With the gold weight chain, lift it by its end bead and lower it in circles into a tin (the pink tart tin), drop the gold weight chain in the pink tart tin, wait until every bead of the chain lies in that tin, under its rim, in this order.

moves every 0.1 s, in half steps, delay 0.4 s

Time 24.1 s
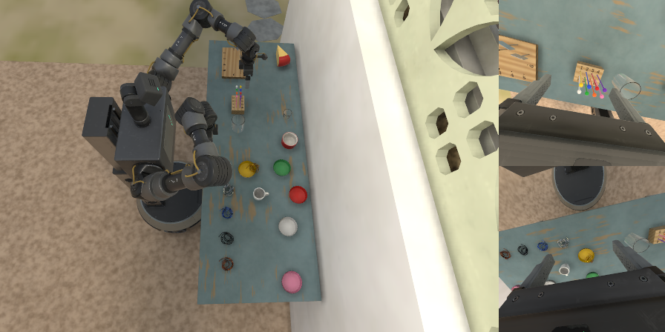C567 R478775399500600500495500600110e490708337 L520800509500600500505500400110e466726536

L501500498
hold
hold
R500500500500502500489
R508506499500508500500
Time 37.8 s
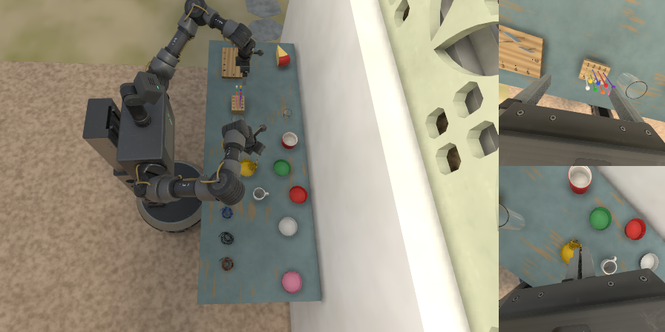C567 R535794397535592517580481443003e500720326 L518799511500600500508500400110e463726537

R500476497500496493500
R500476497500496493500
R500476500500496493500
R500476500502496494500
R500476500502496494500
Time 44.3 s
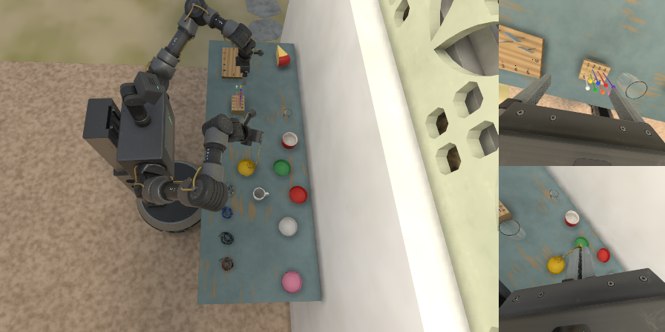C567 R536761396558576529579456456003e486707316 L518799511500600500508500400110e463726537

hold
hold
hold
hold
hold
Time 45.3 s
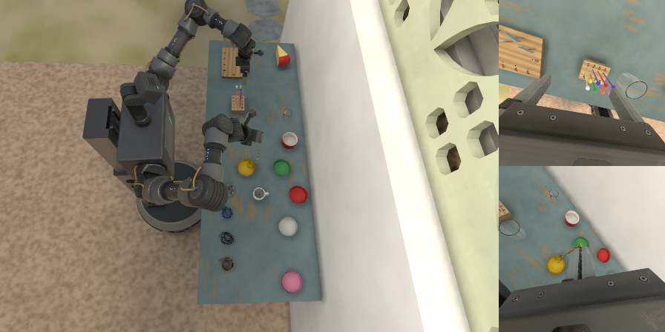C567 R536761396558576529579456456003e486707316 L518799511500600500508500400110e463726537

R501476498500496493500
R498474499500496493500
R500474500500496493500
R500476500500498493500
R500476500500498493500
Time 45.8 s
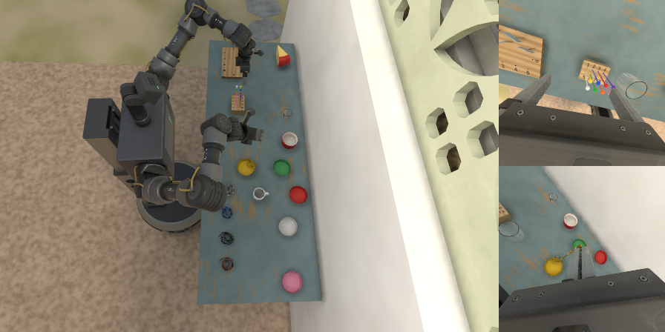C567 R536757396561573530578452459003e484706315 L518799511500600500508500400110e463726537

R500474500500496493500
R501474498500496493500
R501476498500496493500
R500476500501498491500
R500476500501498491500
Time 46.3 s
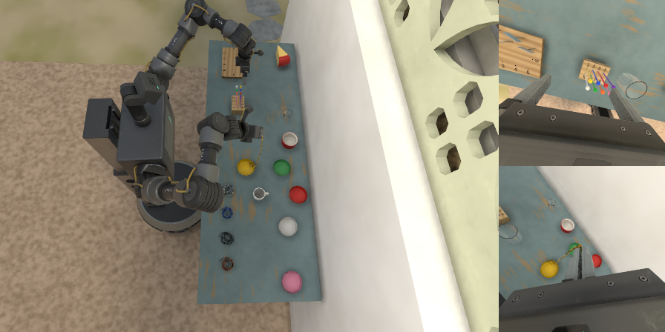C567 R536751396564569532576448460003e482704315 L518800511500600500508500400110e463726537

R500474500499498492500
R500474500499496492500
R500476500500496493500
R500476500500496493500e486492495
R501474498500498493500
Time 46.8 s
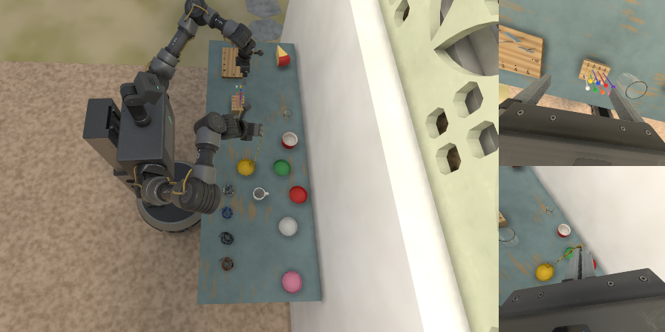C567 R536744396569564534573442463003e480703313 L518800511500600500508500400110e463726537

R500474500500498493500
R500474500500498493500
R500476500500498493500
R500476500500498493500
R500474500499496492500
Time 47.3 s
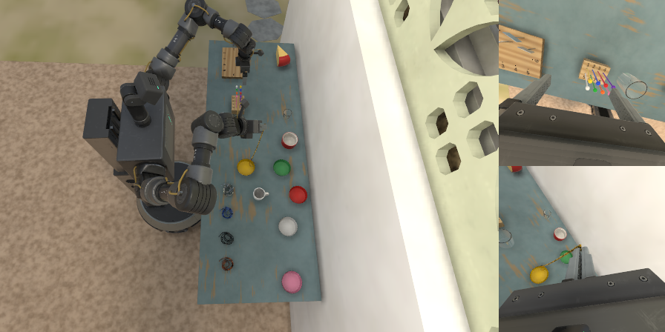C567 R536738396571560536570438465003e477701312 L518799511500600500508500400110e463726537

R500474500499496492500
R500476500500498493500
R500480500500498493500
R500486500
R500492500
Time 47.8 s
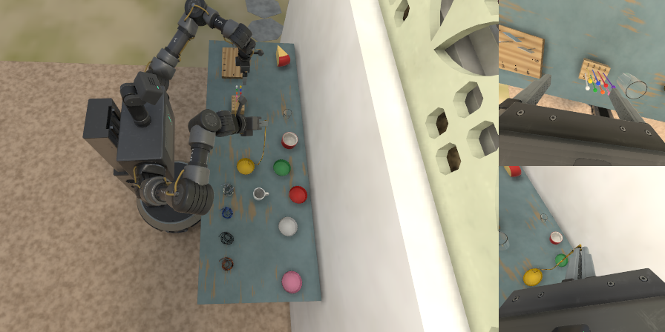C567 R537732396574556537567433467003e475700311 L518799511500600500508500400110e463726537

R500496500501500498500
hold
hold
hold
hold
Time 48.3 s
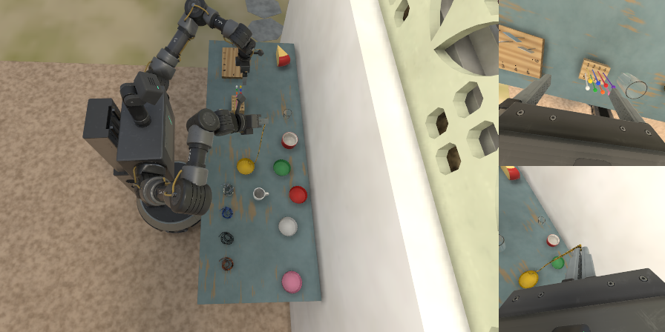C567 R537728396576553538564431468003e474699311 L518799511500600500508500400110e463726537

hold
hold
hold
hold
hold
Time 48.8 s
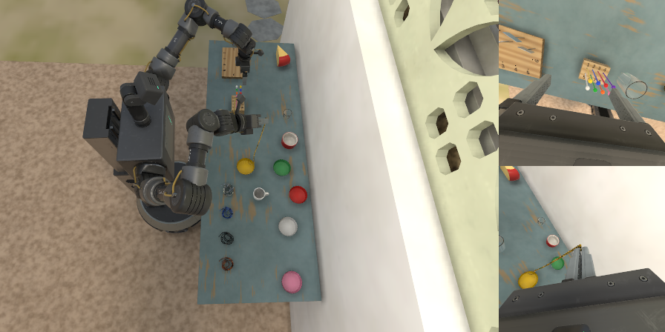C567 R537728396576552538564430467003e474699311 L518799511500600500508500400110e463726537

hold
hold
hold
hold
hold
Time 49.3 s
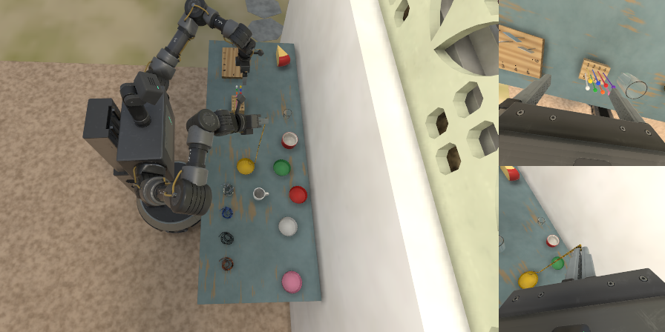C567 R537728396576552538564430467003e474699311 L518799511500600500508500400110e463726537

hold
hold
hold
hold
hold
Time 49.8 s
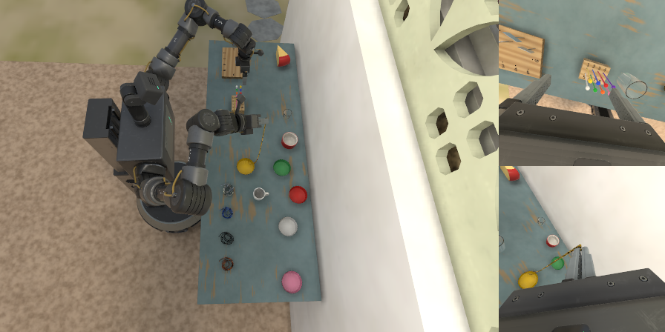C567 R537728396576552538564430467003e474699311 L518799511500600500508500400110e463726537

hold
hold
hold
hold
hold
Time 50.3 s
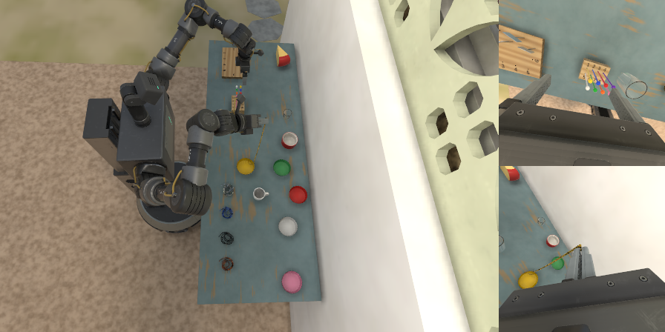C567 R537728396576552538564430467003e474699311 L518799511500600500508500400110e463726537

hold
hold
hold
hold
hold
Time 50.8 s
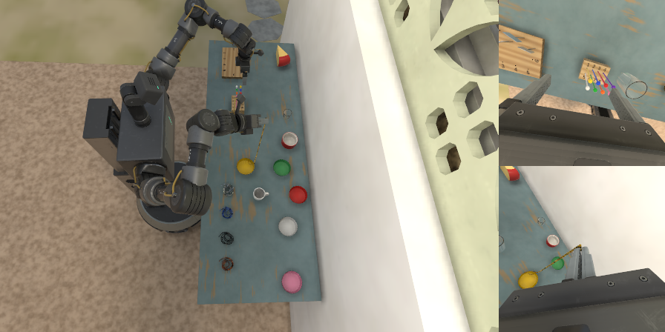C567 R537728396576552538564430467003e474699311 L518799511500600500508500400110e463726537

hold
hold
hold
hold
hold
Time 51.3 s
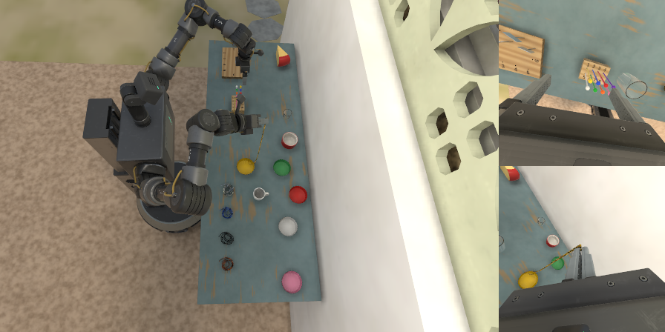C567 R537728396576552538564430467003e474699311 L518799511500600500508500400110e463726537

hold
hold
hold
hold
hold
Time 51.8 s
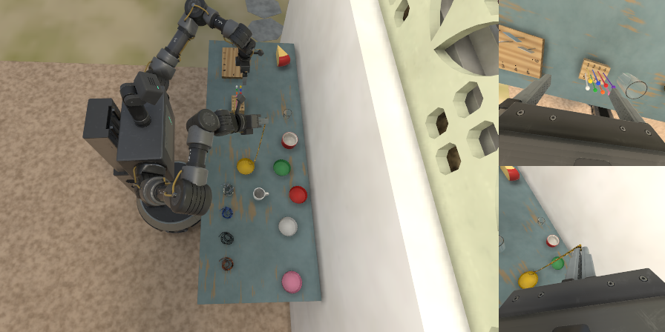C567 R537728396576552538564430467003e474699311 L518799511500600500508500400110e463726537

hold
hold
hold
hold
hold
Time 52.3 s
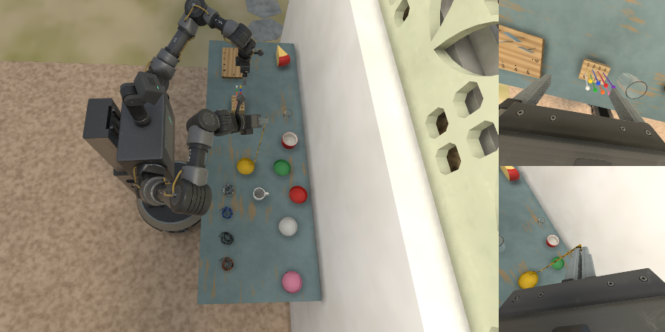C567 R537728396576552538564430467003e474699311 L518799511500600500508500400110e463726537

hold
hold
hold
hold
hold
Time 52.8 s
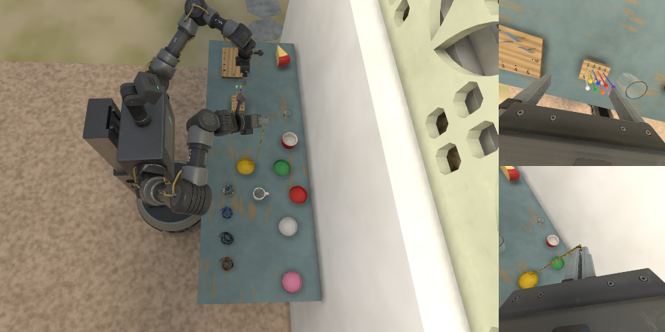C567 R537728396576552538564430467003e474699311 L518799511500600500508500400110e463726537

hold
hold
hold
hold
hold
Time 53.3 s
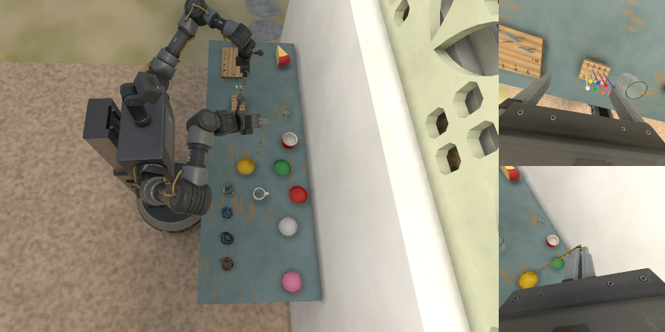C567 R537728396576552538564430467003e474699311 L518799511500600500508500400110e463726537

hold
R502500497
R505500493499500502500
R508500486
R511502481
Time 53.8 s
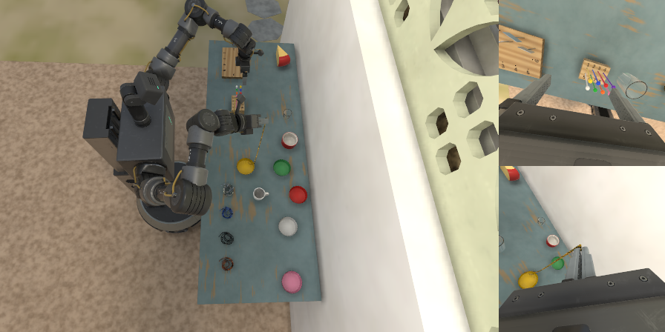C567 R537728396576552538564430467003e474699311 L518799511500600500508500400110e463726537

R515502476
R517502473
R518502471
R518502471
R518500471
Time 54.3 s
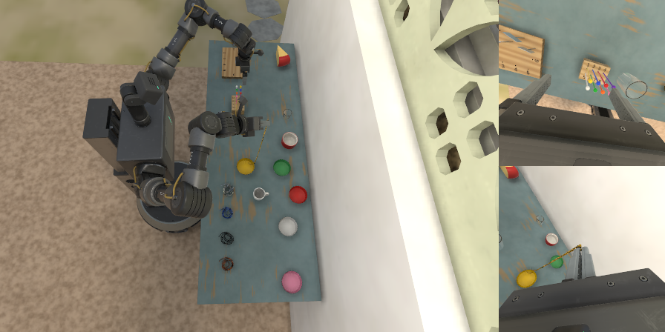C567 R539729393576553538565431468003e474701308 L518799511500600500508500400110e463726537

R517500473
R515494476
R511490481500500497500
R508484489499498494500
R505480493500498493500e490496493
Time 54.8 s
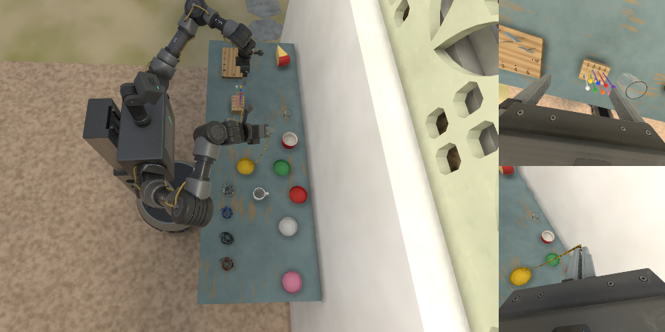C567 R543729386576553538565431468003e475704303 L518799511500600500508500400110e463726537

R502478497500498493500
R500478500
R500480500499498494500
R500482500500498493500
R501484498
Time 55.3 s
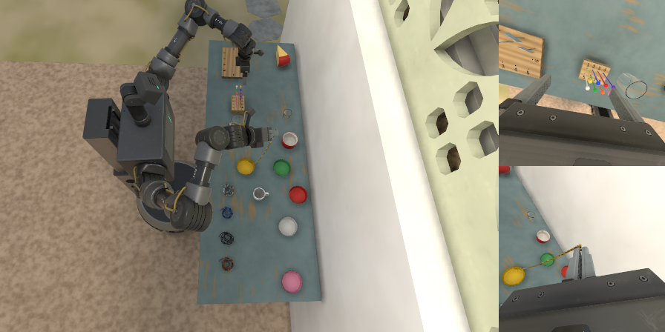C567 R546726383577551538562428469003e474705300 L518799511500600500508500400110e463726537

R498488499500500497500
R500494500500500497500
hold
R500500500
hold
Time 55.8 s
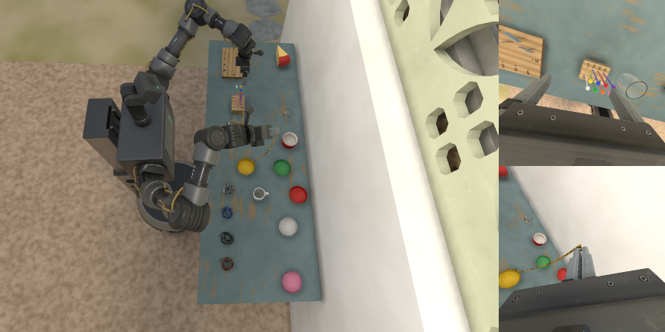C567 R546721382579547539560426469003e473705299 L518800511500600500508500400110e463726537

hold
hold
hold
hold
hold
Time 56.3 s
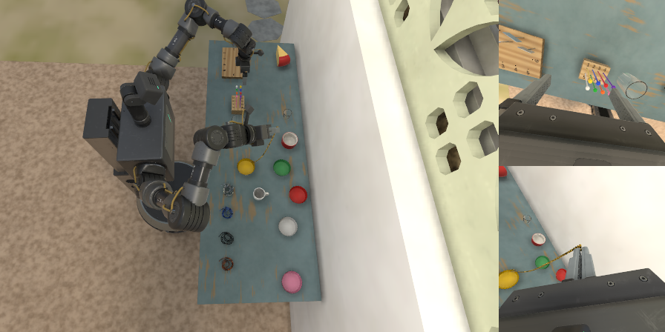C567 R546721382579546539559425470003e472704299 L518800511500600500508500400110e463726537

hold
hold
hold
hold
hold
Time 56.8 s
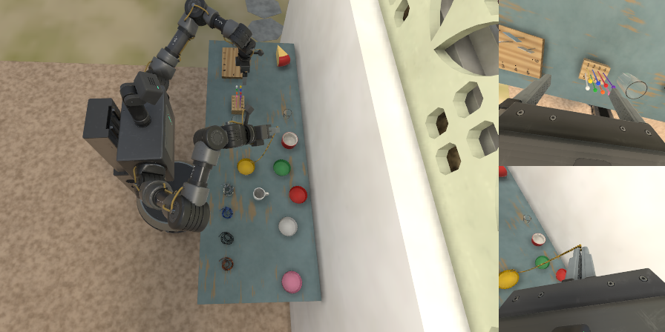C567 R546721382579546539559425470003e472704299 L518799511500600500508500400110e463726537

hold
hold
hold
hold
hold
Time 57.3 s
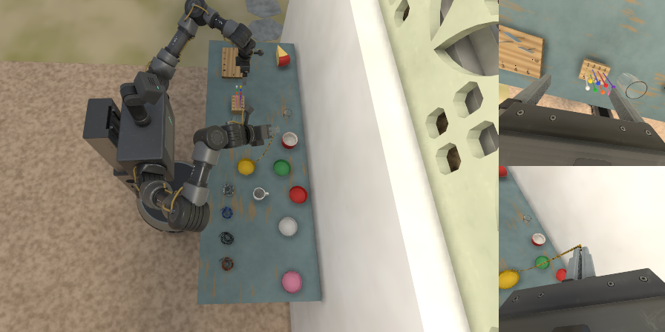C567 R546721382579546539559425470003e472704299 L518799511500600500508500400110e463726537

hold
hold
hold
hold
hold
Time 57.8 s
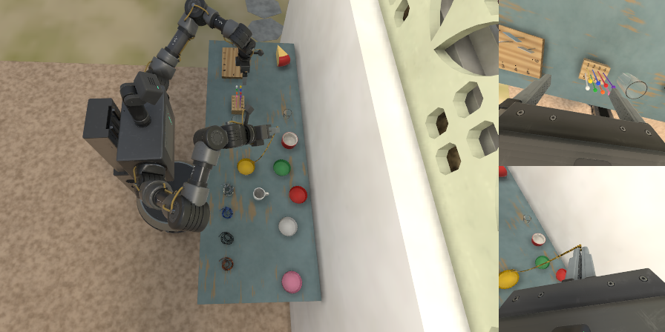C567 R546721382579546539559425470003e472704299 L518799511500600500508500400110e463726537

hold
hold
hold
hold
hold
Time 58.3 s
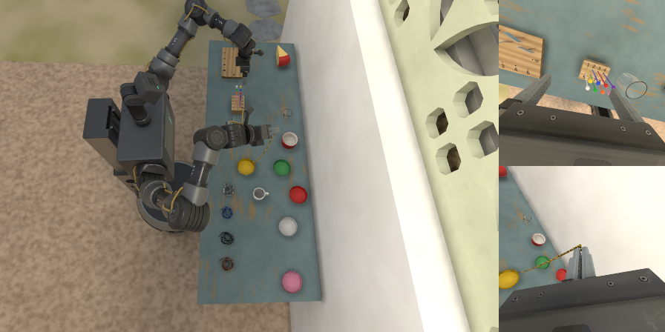C567 R546721382579546539559425470003e472704299 L518799511500600500508500400110e463726537

hold
hold
hold
hold
hold
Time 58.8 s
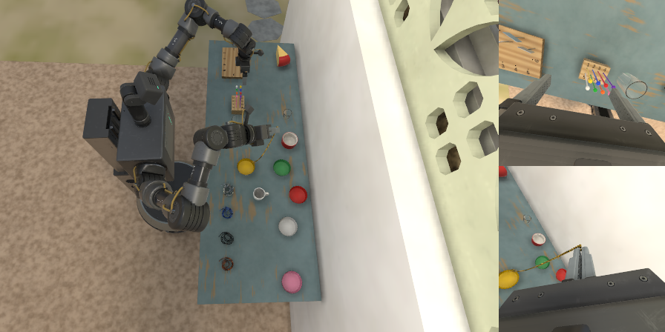C567 R546721382579546539559425470003e472704299 L518799511500600500508500400110e463726537

hold
hold
R498498503
R495498507
R492498511500498500500
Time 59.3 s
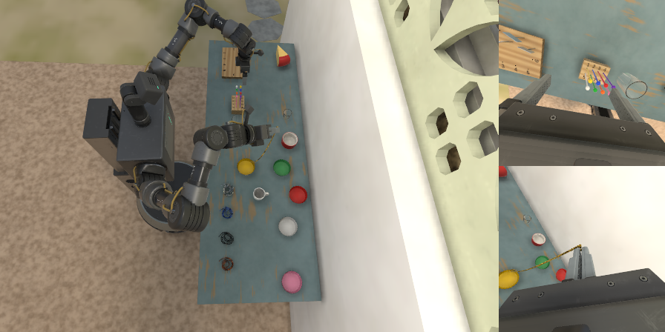C567 R546721382579546539559425470003e472704299 L518799511500600500508500400110e463726537

R488496516
R487496522
R484496526
R483496527500500497500
R483494527
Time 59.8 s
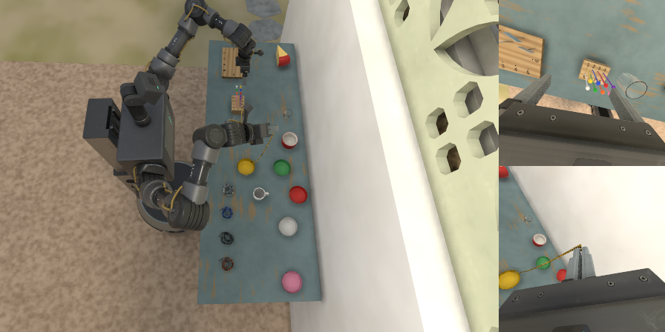C567 R545720384579546540559425470003e472704300 L518799511500600500508500400110e463726537

R484492526
R485490524500500497500
R488488521501498496500
R488486516501498496500
R493484510501498496500
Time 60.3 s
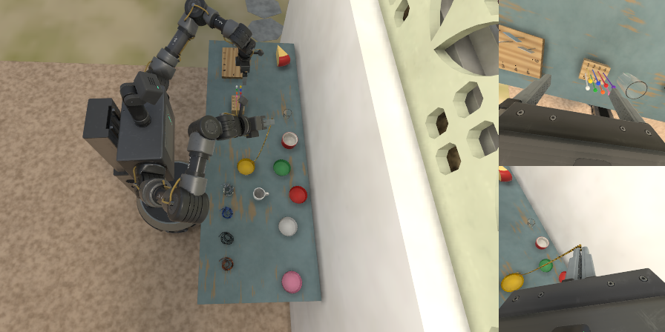C567 R540719392580546540558424470003e472700306 L518799511500600500508500400110e463726537

R495482507499498494500
R498480503499498494500
R499480502500500493500
R500480500500500493500
R500480500499498494500
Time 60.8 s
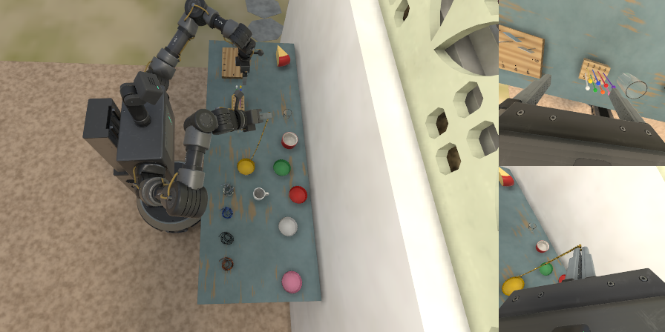C567 R538716395581543541556422471003e471698308 L518799511500600500508500400110e463726537

R500480500499498494500
R500482500499498494500
R500484500499500494500
R500488500501500496500e490494500
hold
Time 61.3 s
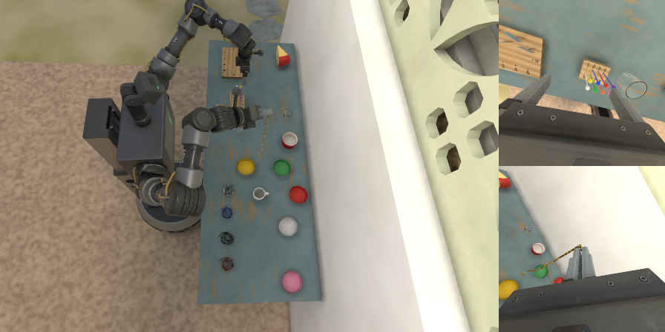C567 R538710396582538542552419472003e470697309 L518799511500600500508500400110e463726537

hold
hold
hold
hold
hold
